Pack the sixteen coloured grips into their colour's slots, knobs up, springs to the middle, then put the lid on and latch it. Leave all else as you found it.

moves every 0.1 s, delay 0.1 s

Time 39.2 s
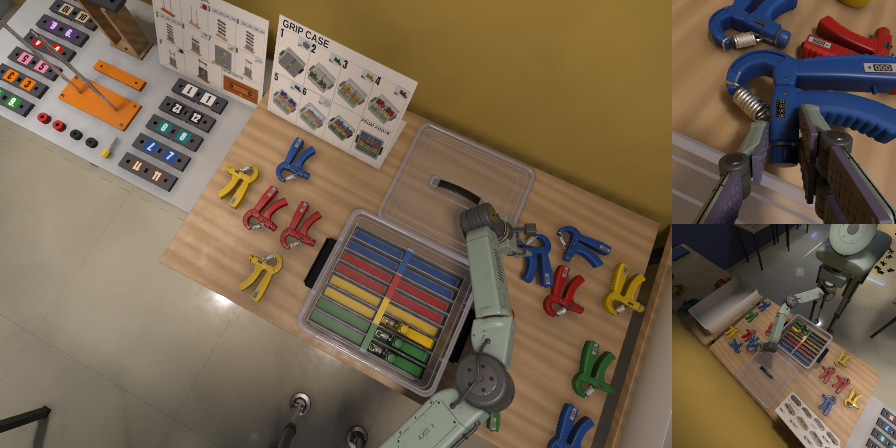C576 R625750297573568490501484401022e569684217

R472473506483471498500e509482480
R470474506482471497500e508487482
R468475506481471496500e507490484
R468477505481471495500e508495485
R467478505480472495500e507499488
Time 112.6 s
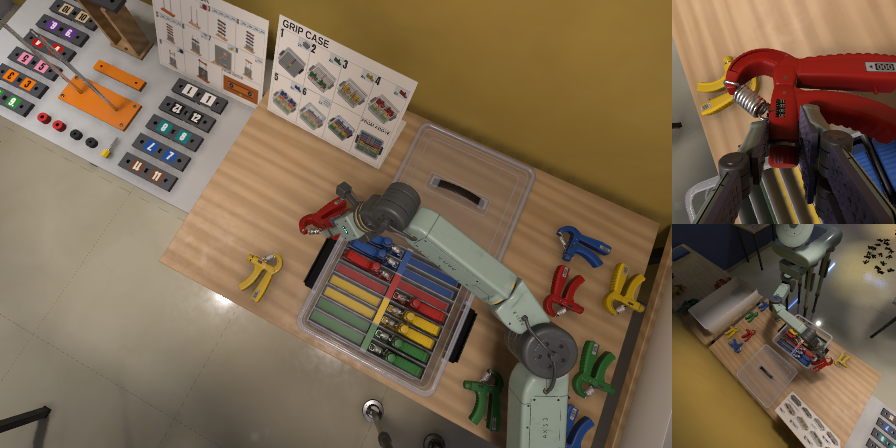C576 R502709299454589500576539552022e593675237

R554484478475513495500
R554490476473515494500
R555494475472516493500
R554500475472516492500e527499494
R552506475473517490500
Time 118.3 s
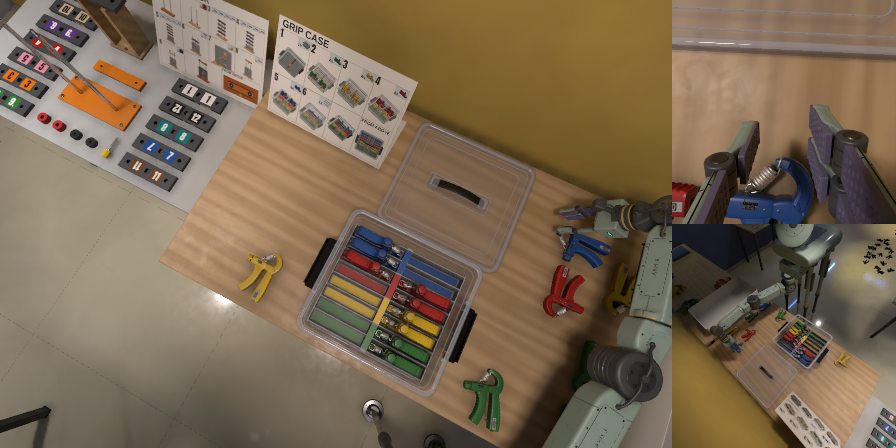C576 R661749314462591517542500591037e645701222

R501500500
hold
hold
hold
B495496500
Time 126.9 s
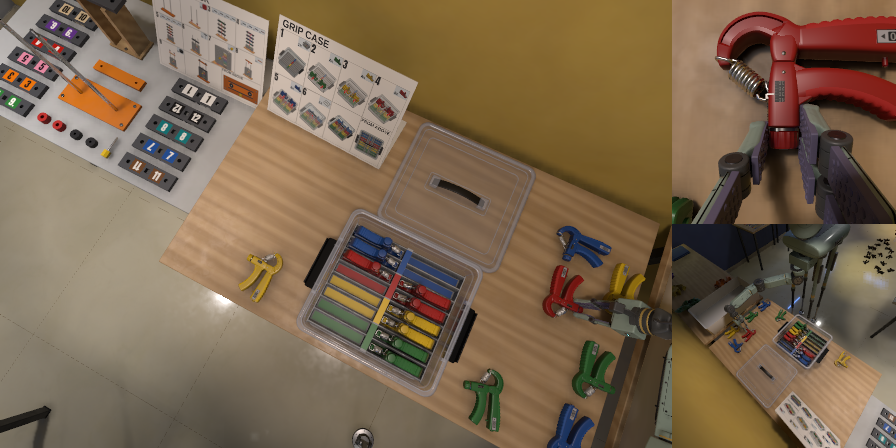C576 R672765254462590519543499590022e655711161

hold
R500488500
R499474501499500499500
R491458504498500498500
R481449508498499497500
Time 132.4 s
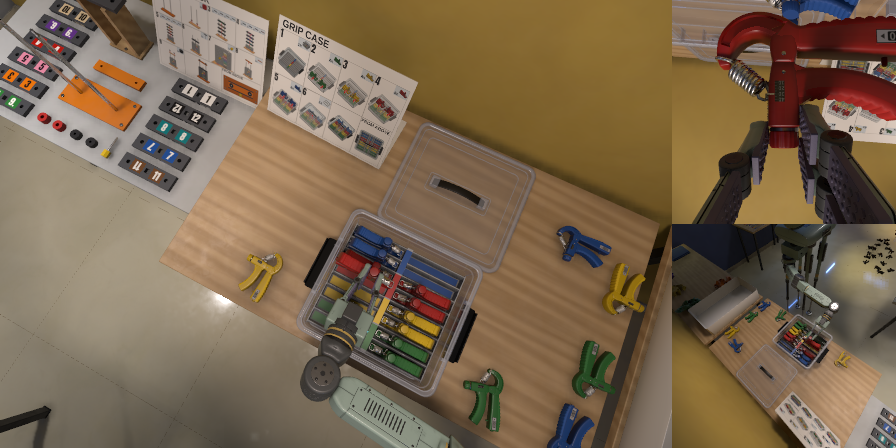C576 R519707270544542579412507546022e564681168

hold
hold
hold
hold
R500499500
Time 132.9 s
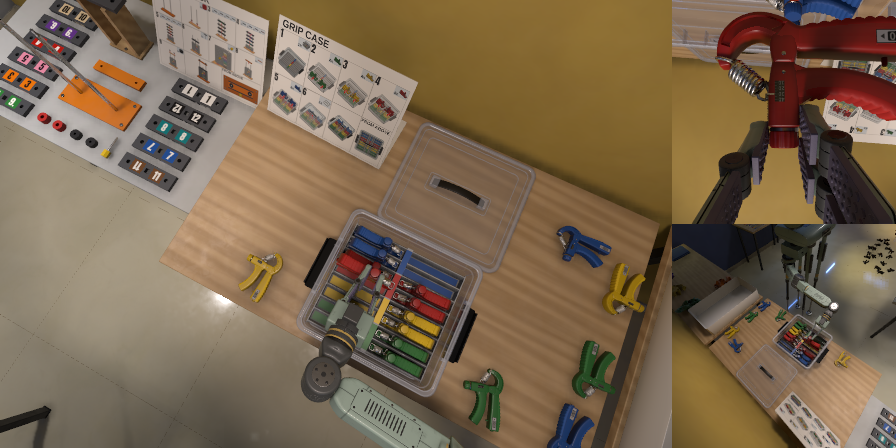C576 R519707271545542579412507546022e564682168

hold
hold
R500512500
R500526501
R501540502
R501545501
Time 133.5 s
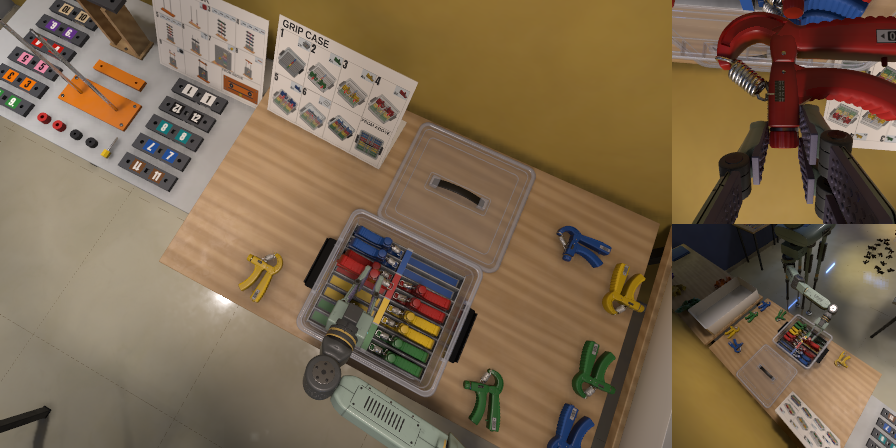C576 R519717271545542579412507546022e564686169

R500547500
R500547500
R500543500
R500536499
R500527499
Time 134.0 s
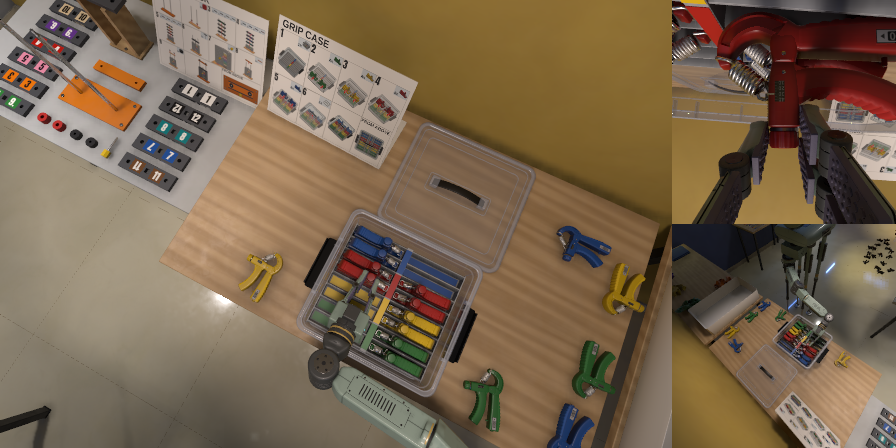C576 R519740271545542579412507546022e564697171

R500519499
R500509500
R500503500500500500514
hold
R500500500
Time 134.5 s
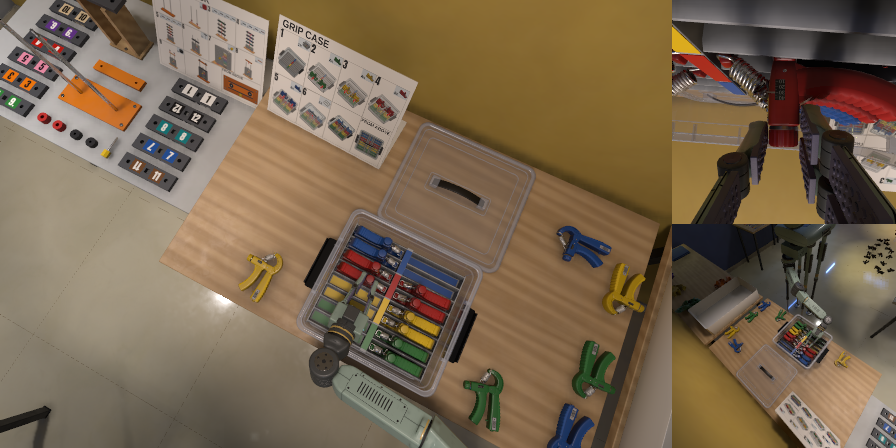C576 R519746271545542579412507546030e563700171

hold
hold
hold
R500488500
R502475499500501501500
R511468492496504505500
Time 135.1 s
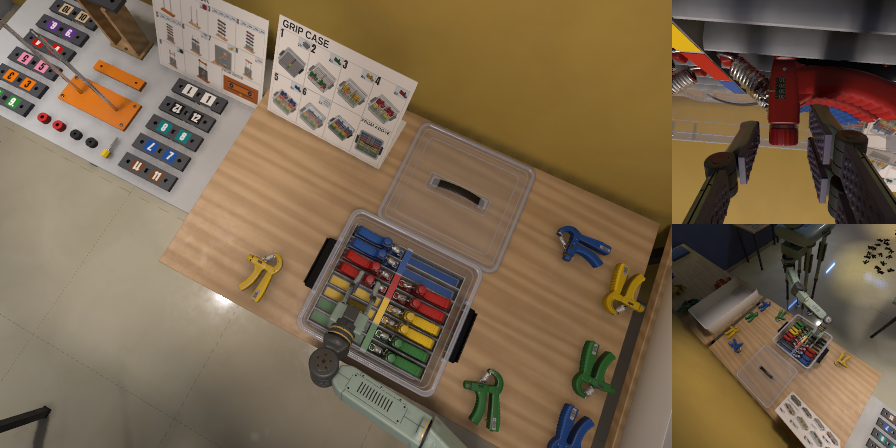C576 R519742271545542579412507546036e564697171

R523468484491507510540
R535474477488513517500
R542483471488519522500
R545489468489524523500
R546491467490526522500
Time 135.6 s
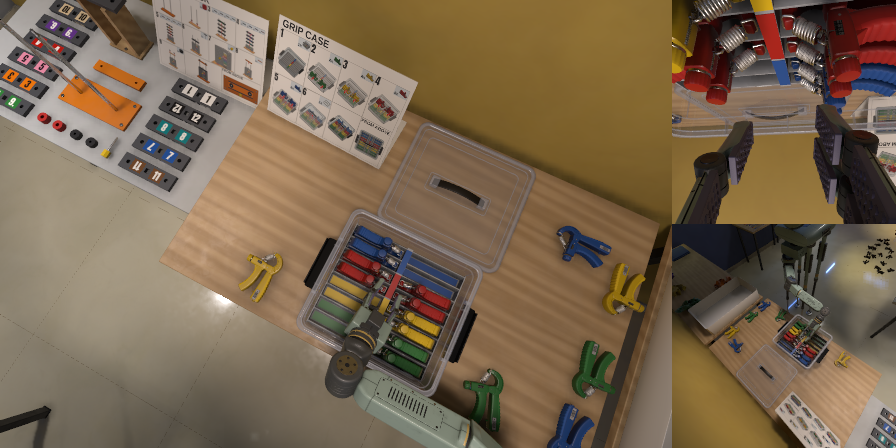C576 R535729260545566560424493564054e585682175

R548493466491528520500
R549495466493529518500e549496500
R548497466494530516500e550500498
R549498466495531515500
R550499465496532514500e551494490
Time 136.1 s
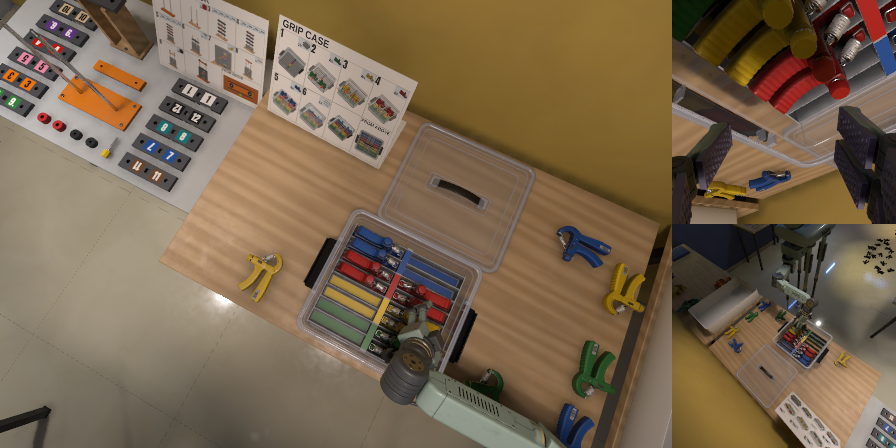C576 R560726242540587529469483594076e613679174

R548502465497532512500e548490485
R549503465498533510500
R548503465498532509500
R548505465499533508500
R547507466500533507500
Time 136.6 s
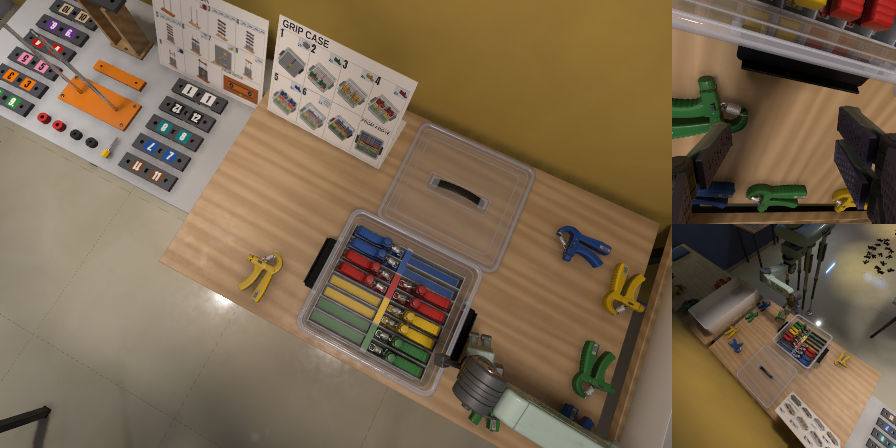C576 R585727224531595506529484595076e640676164

R548509466501534507500
R547510466502533506500
R547512466503533505500
R547513466504534505500
R546514467504534505500
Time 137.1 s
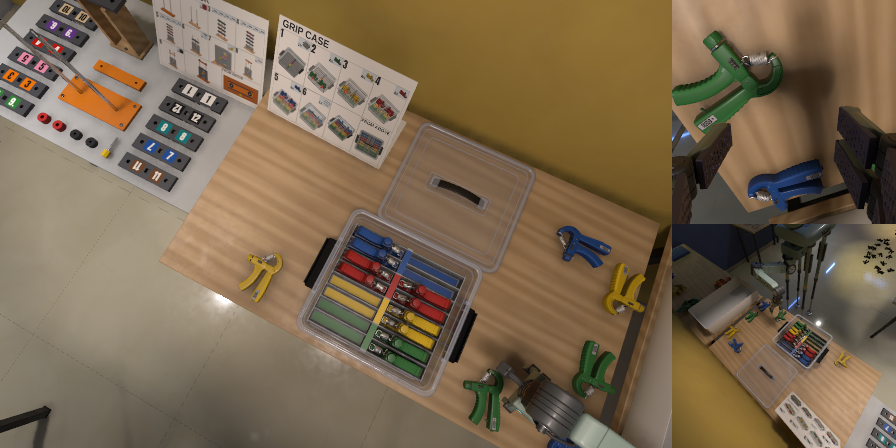C576 R610732206520598495579487560076e666678144

R546516468504534505500
R544517468505534505500
R543518468505534505500e532515443
R543518469505534506500
R541519471505534506500
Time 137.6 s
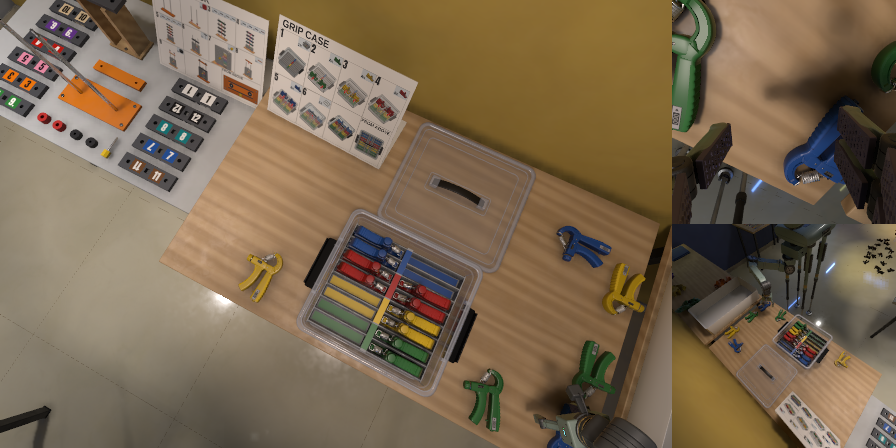C576 R634741189507600496600493501076e684685115

R538520473505533504500
R533518476503530502500
R525515482501522501500
R517512488500514501500
R508506494500506500500
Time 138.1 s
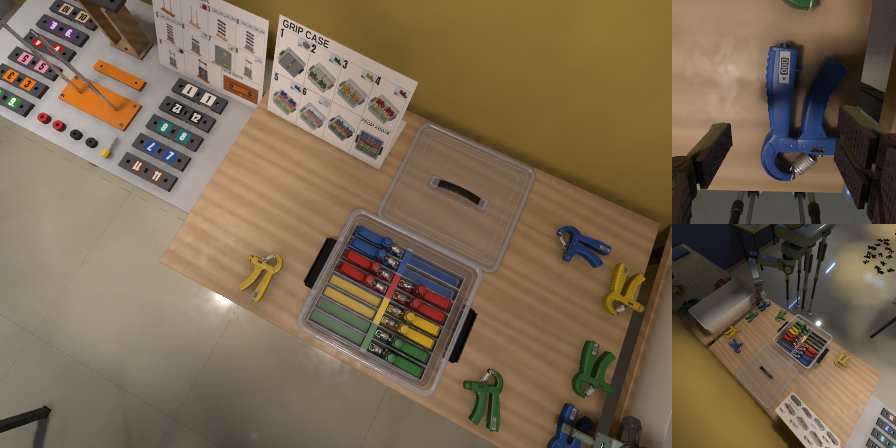C576 R651750176500600501587500451076e689690093

R503502498
hold
R500500500500500500500
R500502500
R499511500
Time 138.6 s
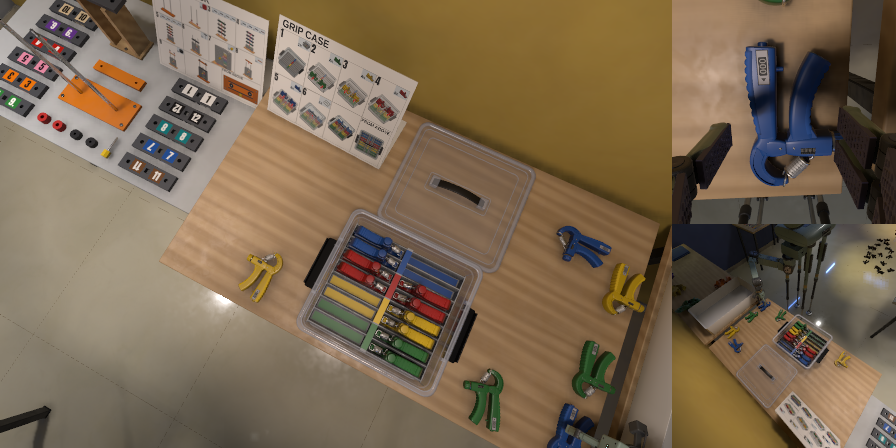C576 R653751175500600501586500448076e689690092

R499521501
R500528501
R500529500
R500523500
R500515500
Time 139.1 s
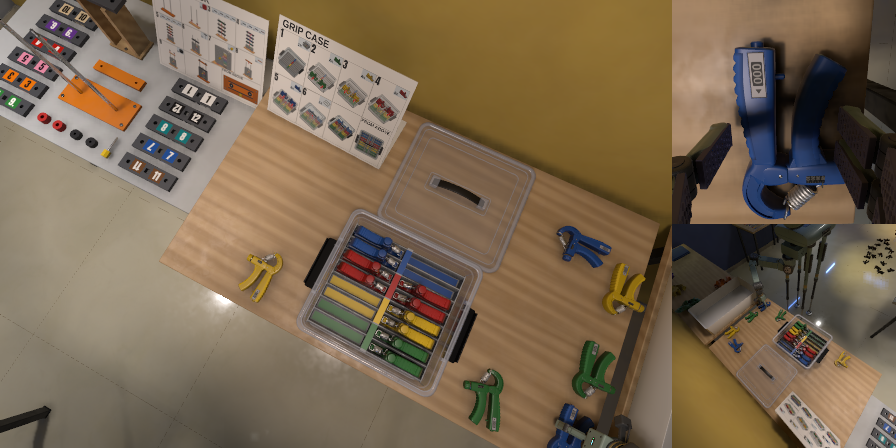C576 R652764176500600501586500448076e690696093

R500507500
hold
hold
R500500500500500500471
hold
hold
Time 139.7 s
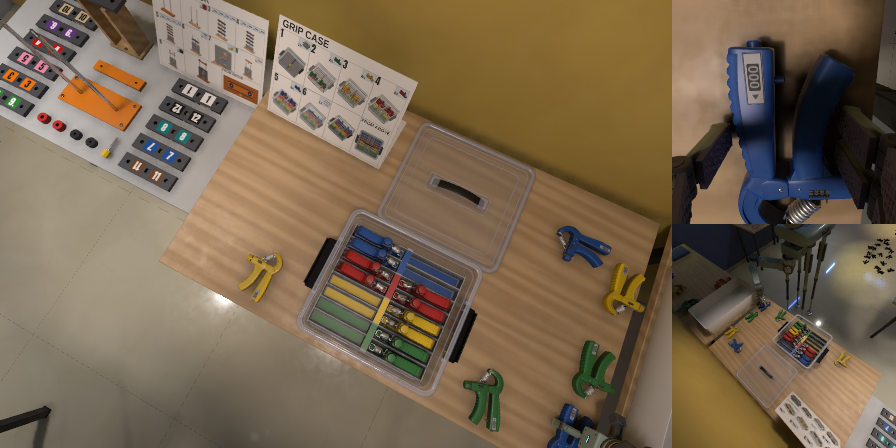C576 R652766176500600501586500448075e690697093

hold
hold
hold
hold
hold
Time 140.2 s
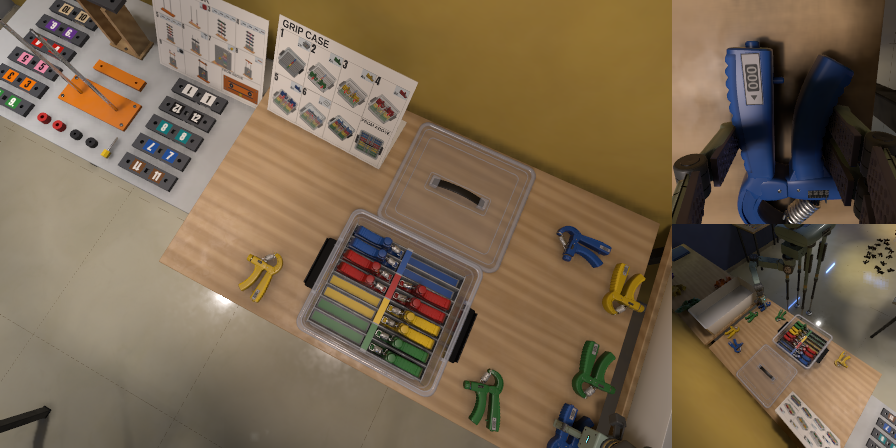C576 R652766176500600501586500448063e690697093

hold
hold
R500489501499503500500
R499478504498508501500
R497472516495518504500
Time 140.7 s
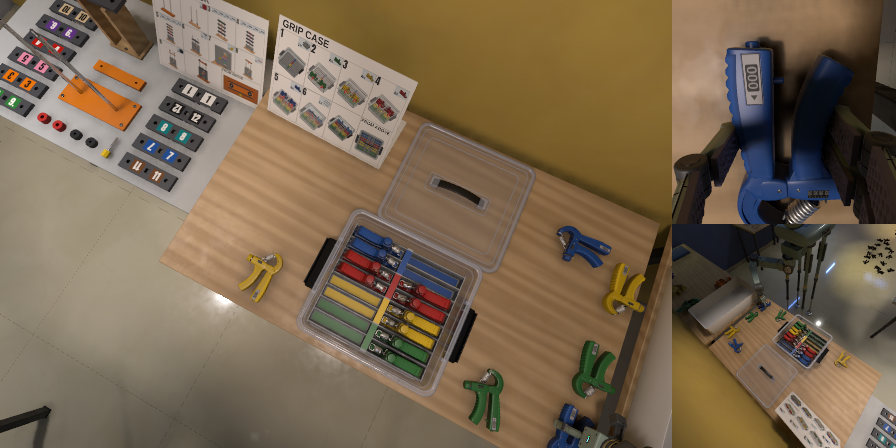C576 R652763176500600500584500446063e689694094

R496471528492527506500
R494476539490532505500
R493480546490534503500e487493554
R493487550491533500500e483495554
R493491554493535498500
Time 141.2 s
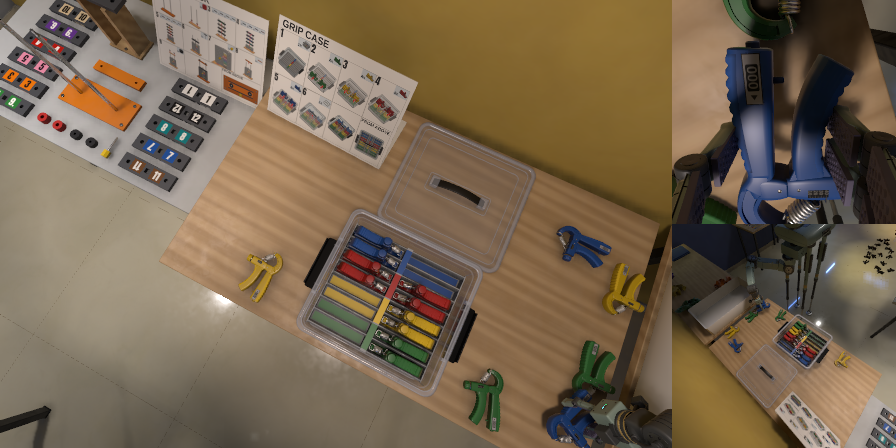C576 R650750194489599487545494411063e683689120

R494496556495535496500
R495500558497535494500
R497505560499535492500
R498510558501533491500
R498513554503532490500
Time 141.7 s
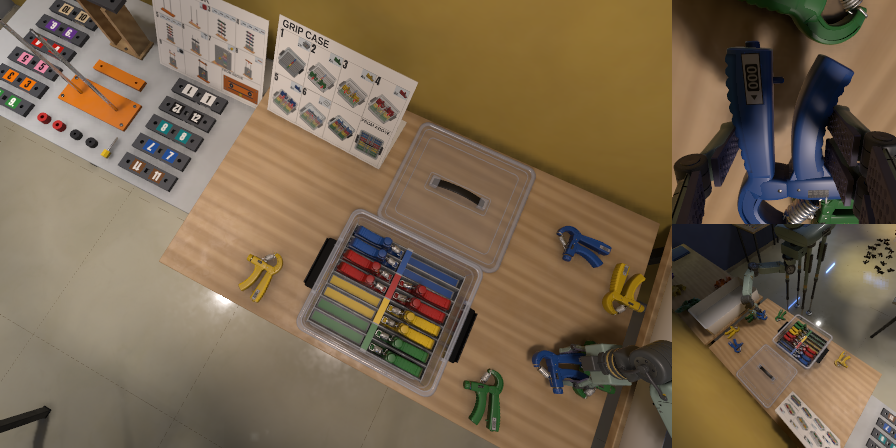C576 R647750225488598486481484403063e667688146

R498516551505531490500
R500518542506527490500
R501519532506523492500
R501520520505518494500
R501520511504512496500
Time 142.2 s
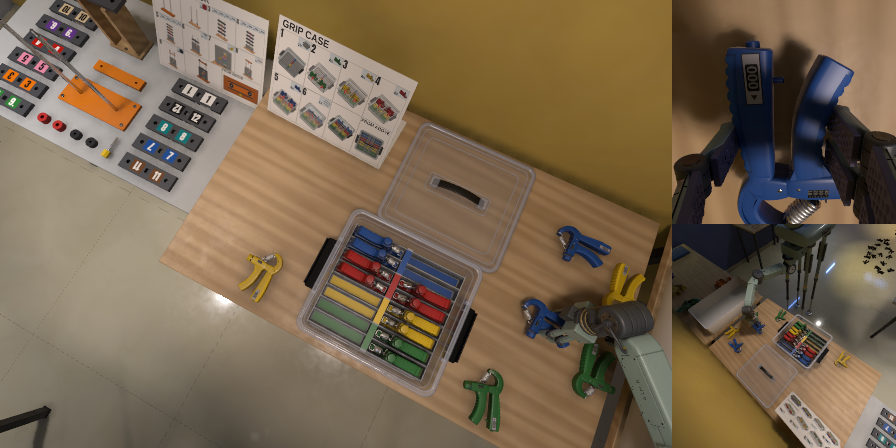C576 R646759247499600497435497424063e654693160

R502518504502506498500
R501513501
R500508500
R500503500501500500513
hold
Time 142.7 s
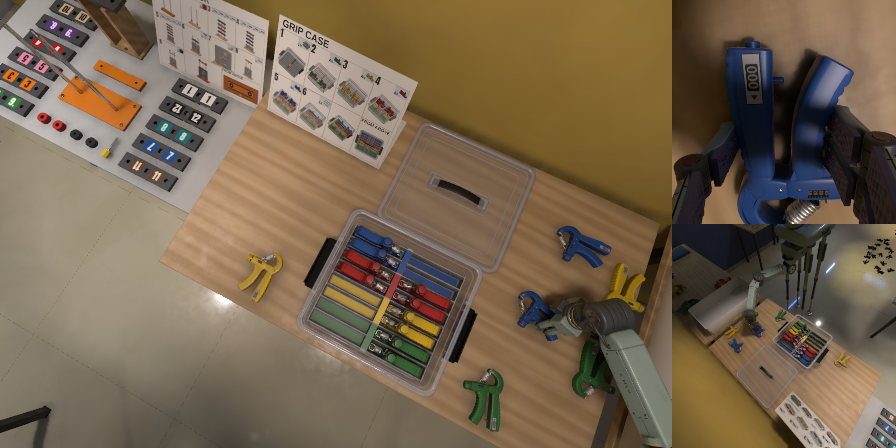C576 R646766249501600499429500430063e654695160

hold
hold
hold
hold
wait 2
R500487500
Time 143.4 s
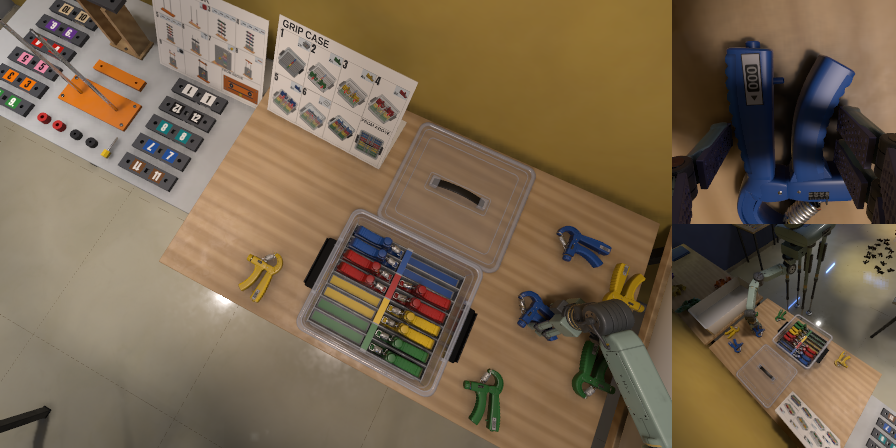C576 R646766249501600500429501430076e655695160

R500475500500498499500
R497470499500490492500
R493473498500481485500
R487480497500475481500
R485486495500472479460
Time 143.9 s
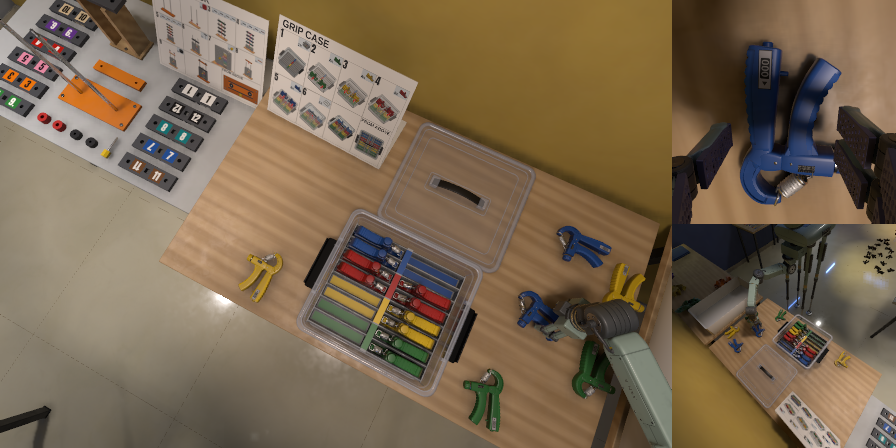C576 R644754248515599502444510418076e652685159

R483490495500471479500
R483493495499472480500
R482495494498471479500e496490499
R484497493499472480500e502498498
R485498493500473480500e505503498
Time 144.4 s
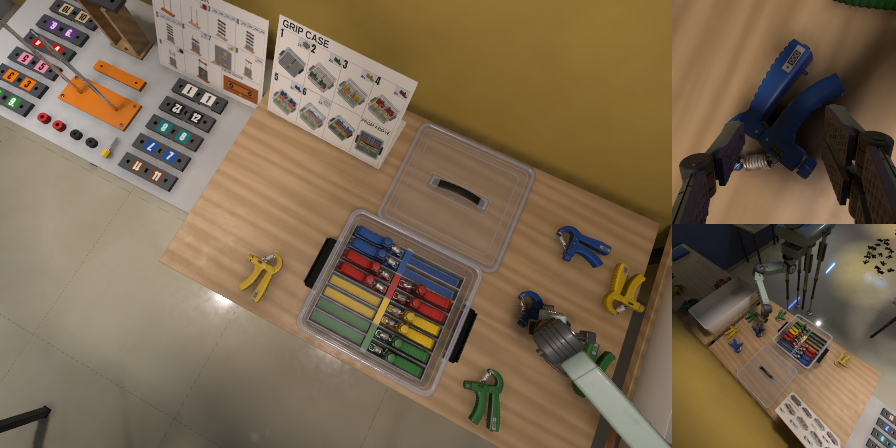C576 R635750245547586518501520402049e650677158

R485499493500473479500e506506498
R484501494501473478500e504505499
R487502494501474478500e504505499
R489503494502475477500e505505498
R492504495504478479500e501501499
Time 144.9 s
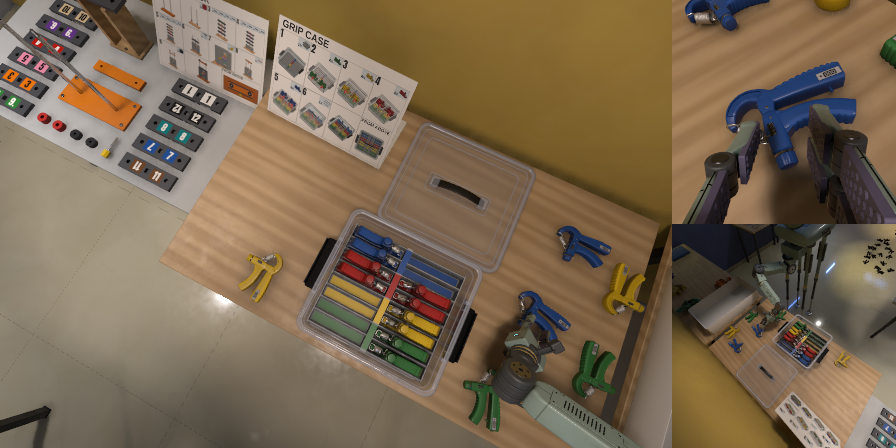C576 R627750241562563548555510417036e653679157

R494504498504483483500
R497503500503488488500
R500502500501494494500
R501501500500498498500
hold
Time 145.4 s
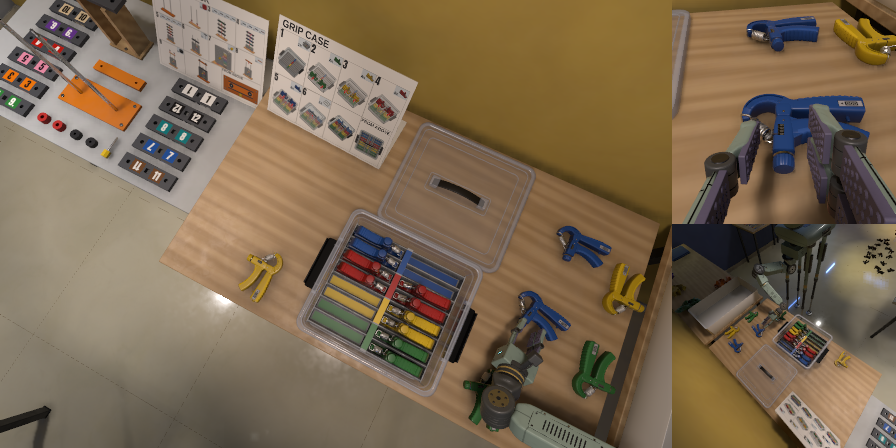C576 R625751241561546565573499432036e653678157

hold
R503509504
R507519508
R510525511
R510524510
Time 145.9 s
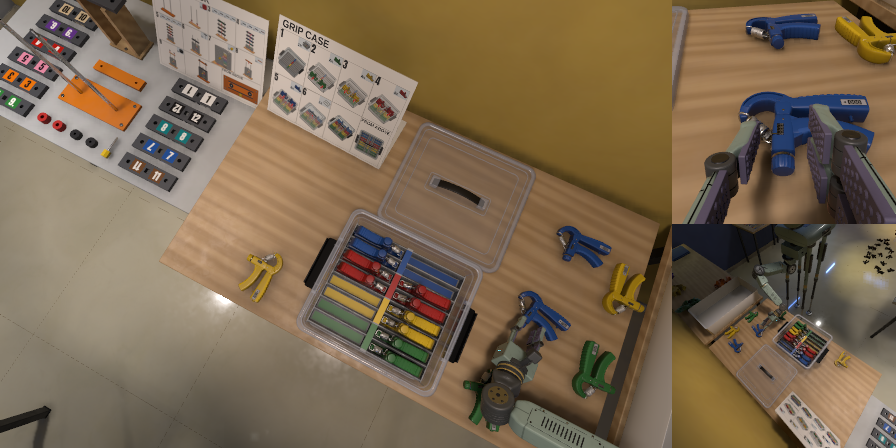C576 R628757243561546565573498432036e653683158

R507519508
R505514506
R502507503
hold
hold
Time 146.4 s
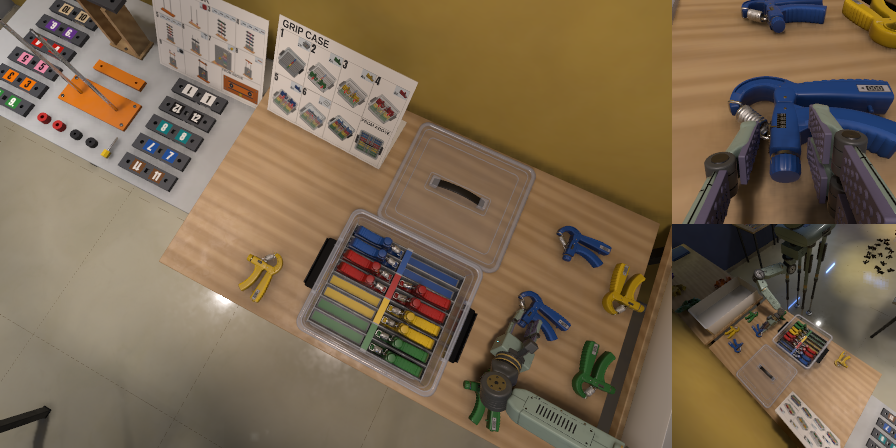C576 R630764246561546565573499432036e653688160

R501500500500500500477
hold
hold
hold
hold
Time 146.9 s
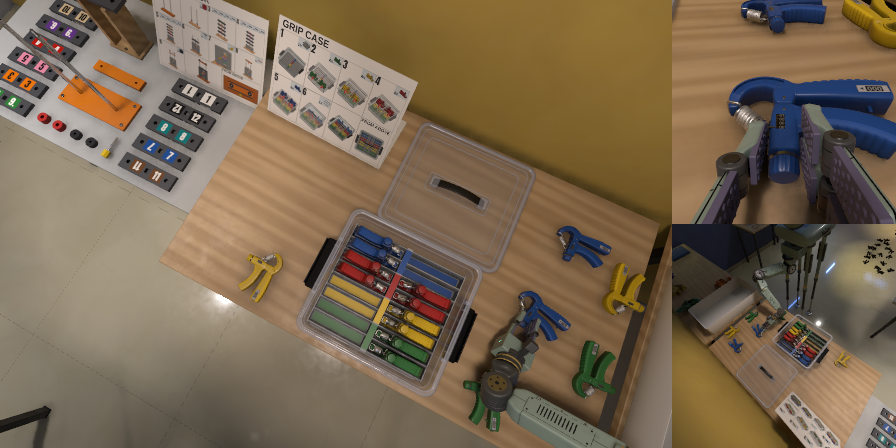C576 R631764246561546565573499432023e653688159

hold
hold
hold
hold
hold
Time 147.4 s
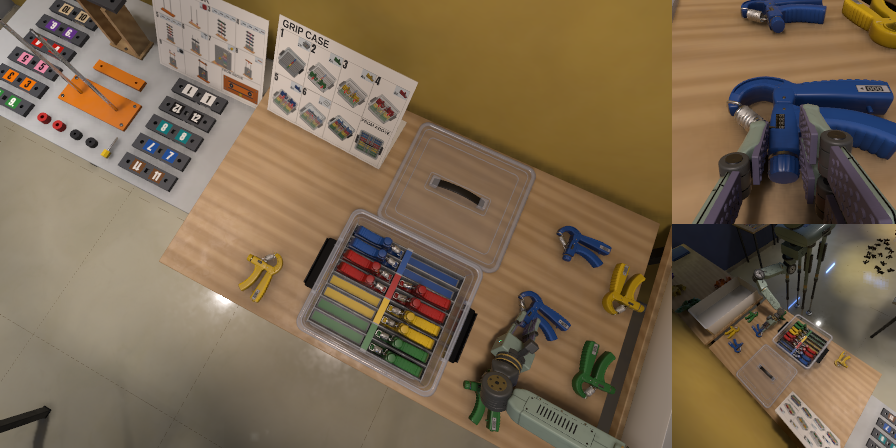C576 R631764246561546565573499432022e653688159

R499489498500499500500
R497478494498499499500e500480494
R492467482491501498500e500471491
R485464471483502499500e503478490
R480463466477503502500e507488490
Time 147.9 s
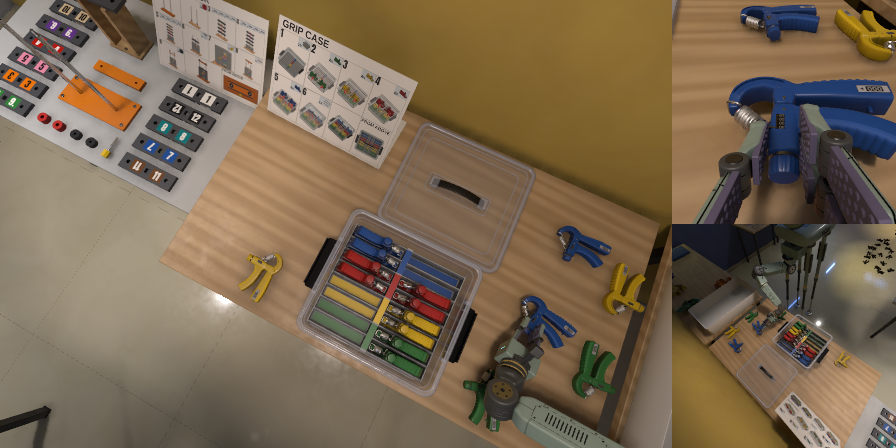C576 R627752239561553558573489433022e654678156

R478463464473503505500e506493492
R475463465472501509500e501490494
R472462467472500513500
R470461471472500516500
R468462473473499520500e493490501
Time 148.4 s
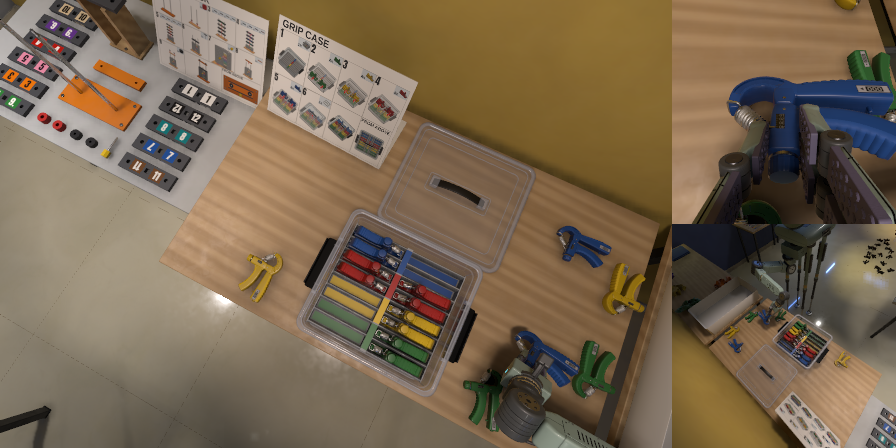C576 R613732221548585523576472442022e655673152

R467463476474499523500e494494502
R469465479476499525500
R471469482478499526500
R473472484479499527500e496507507
R477477487480499526500e497506505
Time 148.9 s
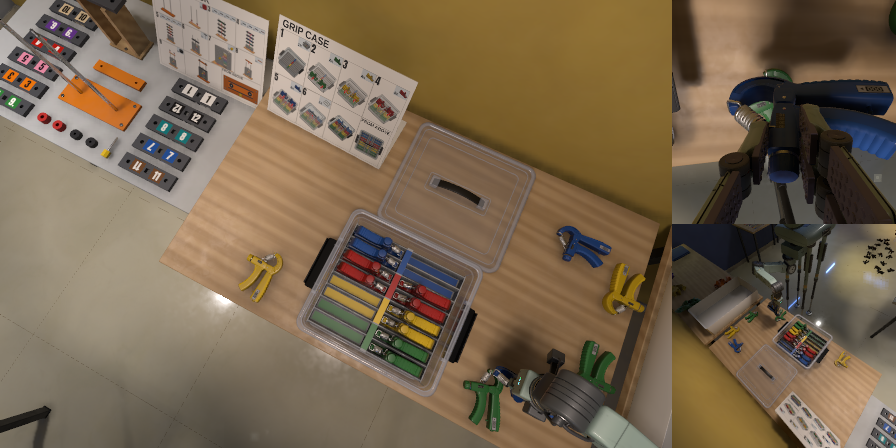C576 R599716211510599487587485453022e653673154

R481481490482500526500e500512506
R487489494487501521500e503516505
R493496497491501514500e503511502
R497499499495500507500e501504500
hold
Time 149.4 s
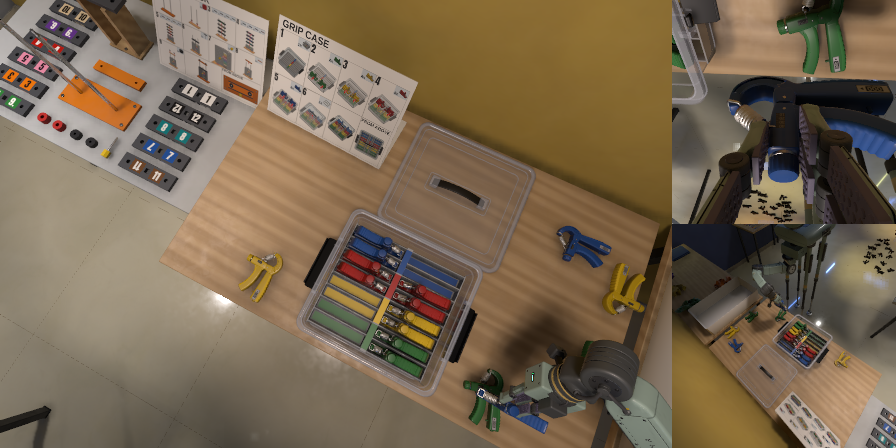C576 R591709207474589463588506454022e653678156

hold
R500500500500500500500
hold
B503503500
B508509500
B513516500
B518522500
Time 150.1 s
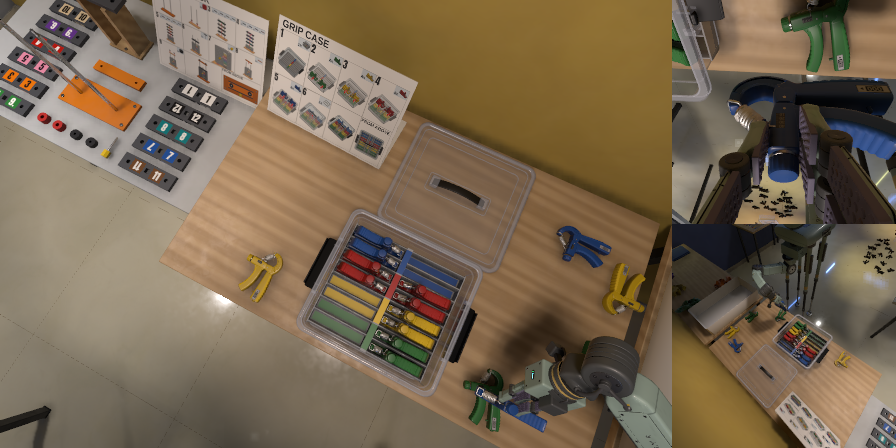C576 R590709209474589463588507454022e652678160

B523527500
B527531500
B531535500
B533538500
B535540500
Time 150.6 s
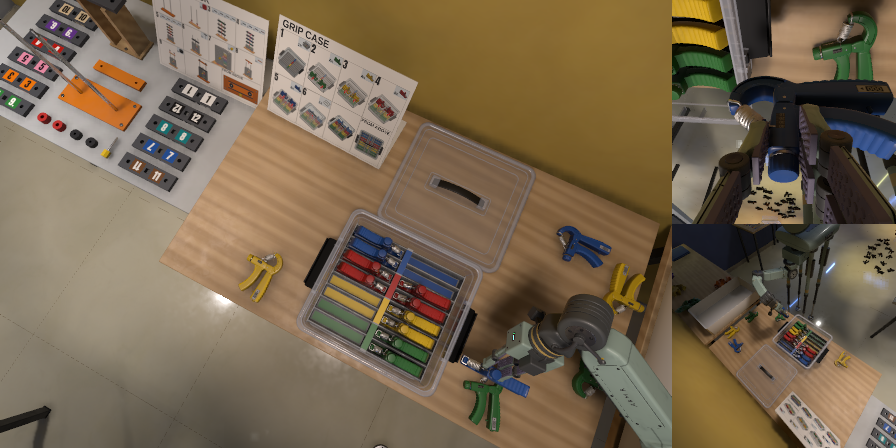C576 R583709229474589463589506454022e643678181

B535541500
B536543500
B535541500
B534540500
B532537500
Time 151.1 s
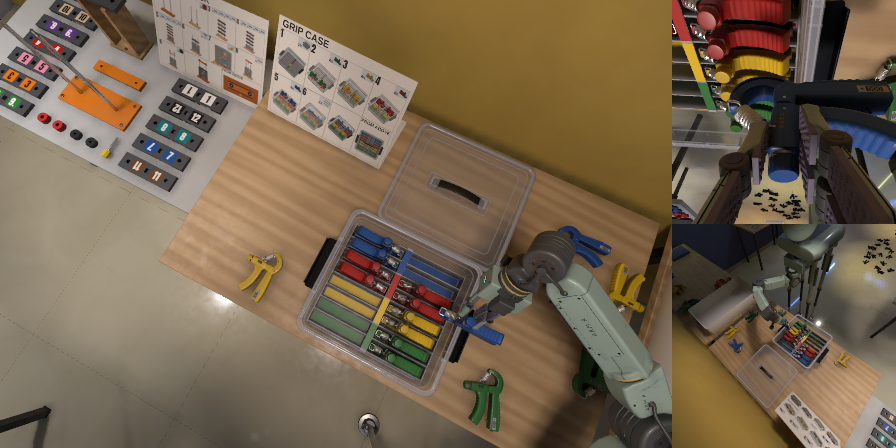C576 R573710254474589462589506454022e635678203

B529533500
B525529500
B521525500
B516519500
B510512500
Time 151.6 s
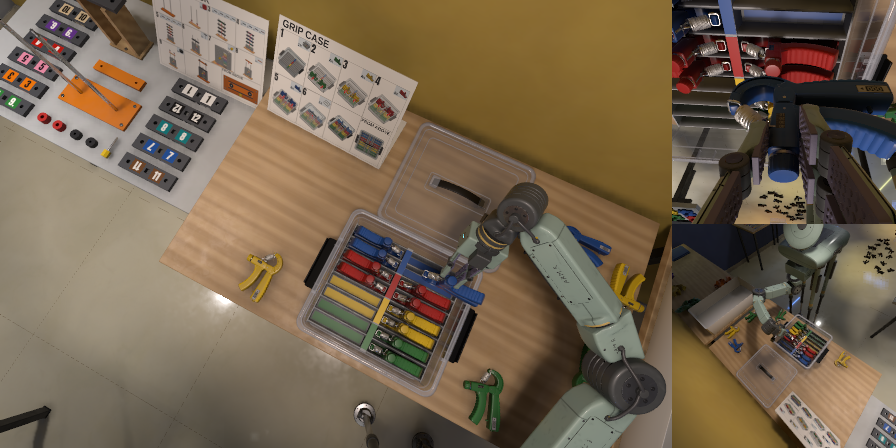C576 R564710276474589462589506454022e626678226

B505505500
hold
hold
hold
hold
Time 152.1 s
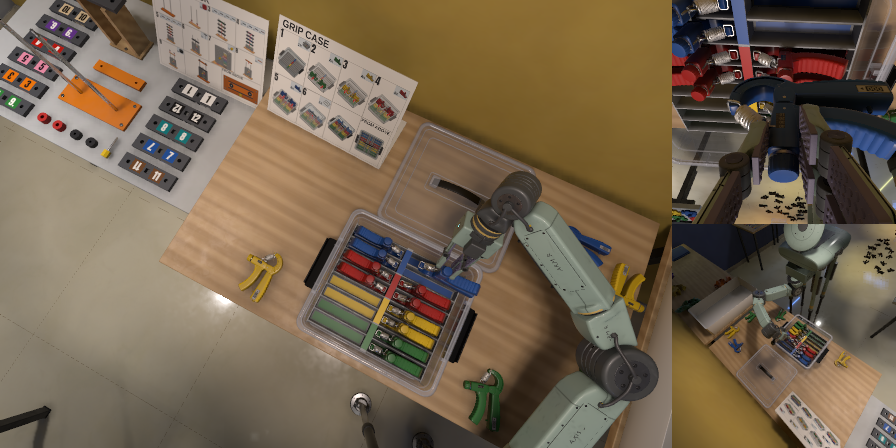C576 R563709279474589463589506454022e625678228

R498511502
R496524504
R496537503e503511502
R497545502e505508499
R500547501e507512498
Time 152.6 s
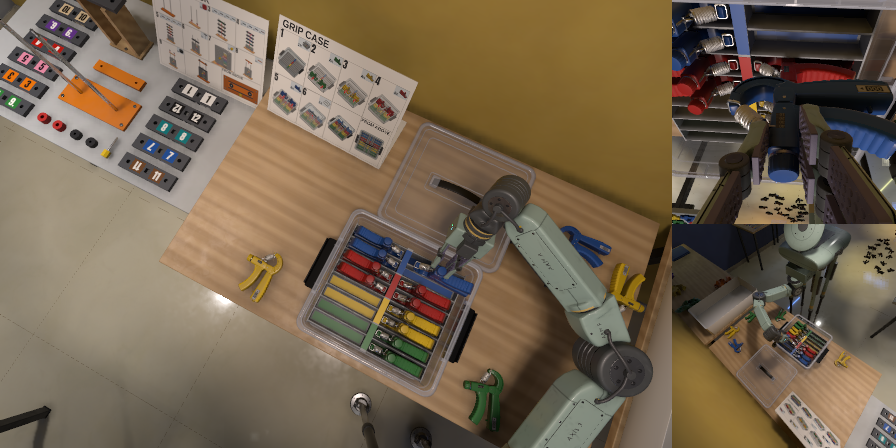C576 R562721280474589462589506454022e626683229

R501547500
R501544500
R500536500
R500528500
R500519500
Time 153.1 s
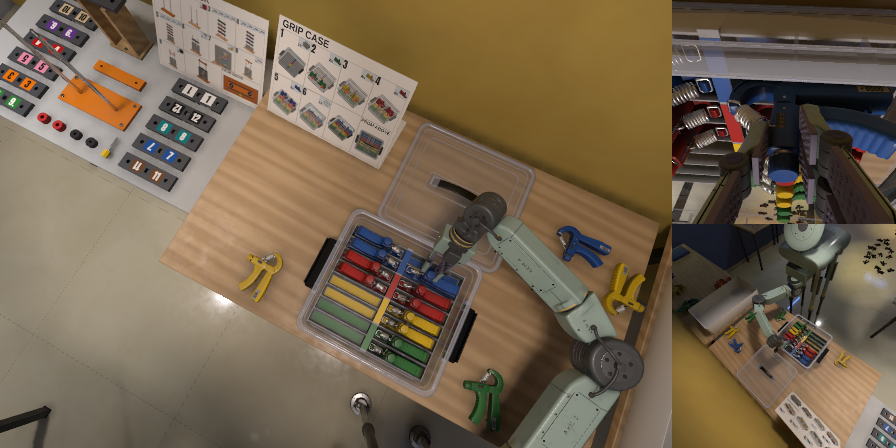C576 R562744280474589462589506454022e629692229

R500510500
R500504500500500500514
R500500500
hold
hold
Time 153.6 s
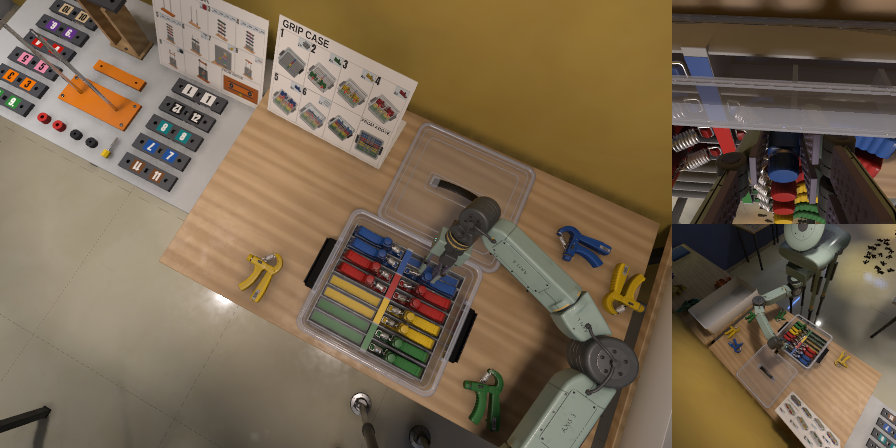C576 R562748280474589462589506454032e629693229

hold
hold
R500487500
R502474500
R511462500
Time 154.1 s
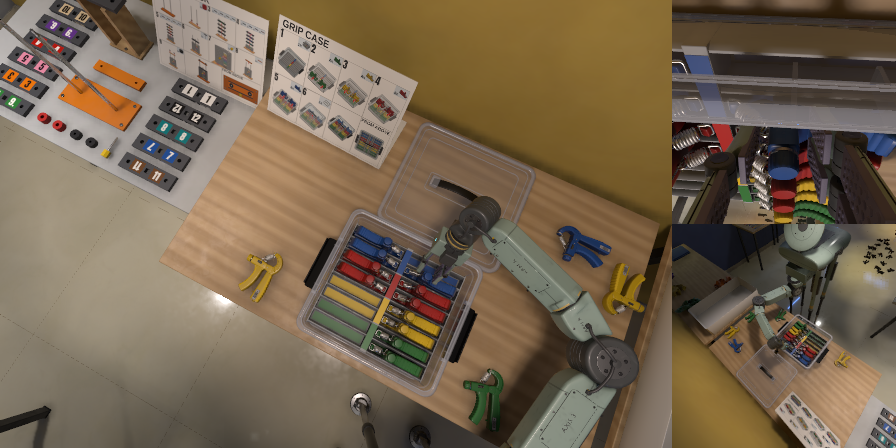C576 R562745280474589463589506454036e629691229

R523457500501501499540
R541465501504501497500
R555482501506500495500
R564494501506500495500
R564501500506501495500
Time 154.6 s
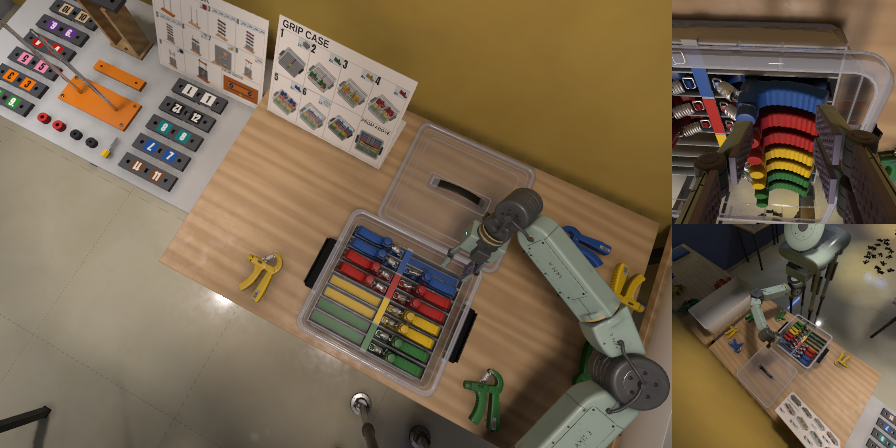C576 R581729281478593469588505453054e637682218

R564504500506501495500
R563506499506500495500
R563509499506500495500
R565510498506500495500
R563510497506500495500
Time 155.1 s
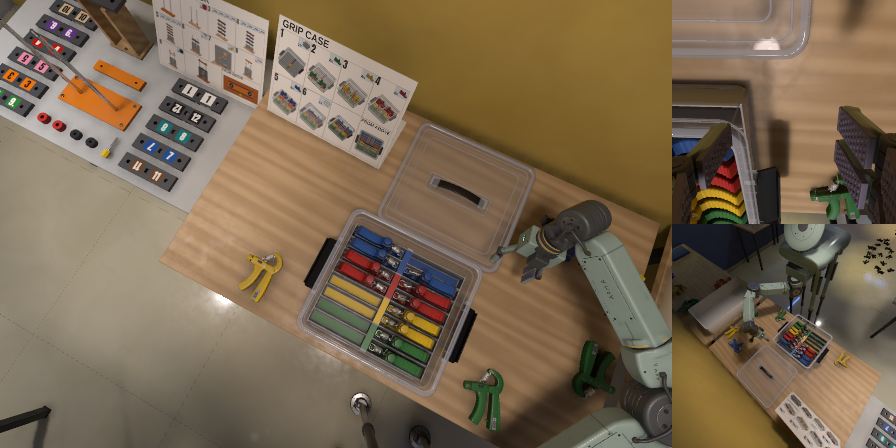C576 R616732280486597480588503453076e647682204

R563511496506501495500
R563512496505501496500
R562512495505500496500
R562512494505500496500
R563512493505501496500
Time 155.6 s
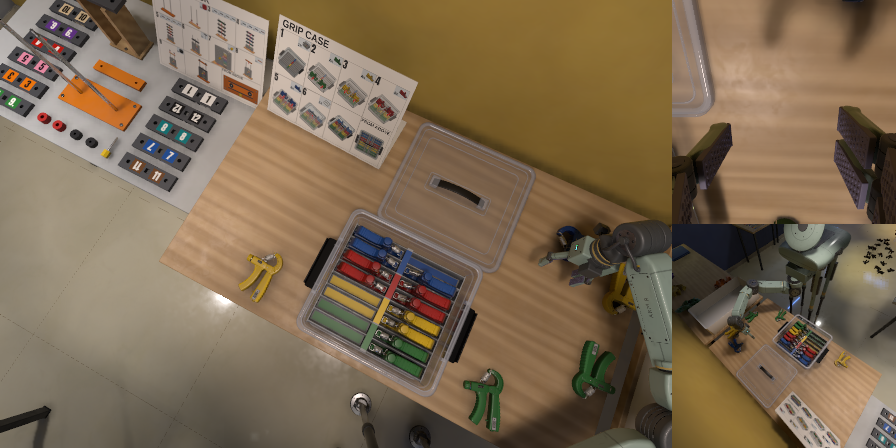C576 R649738278493599489588502453076e653685194

R562512493504501496500
R561513492504501497500
R561513492504500497500
R562514491504500497500
R560514491504501497500
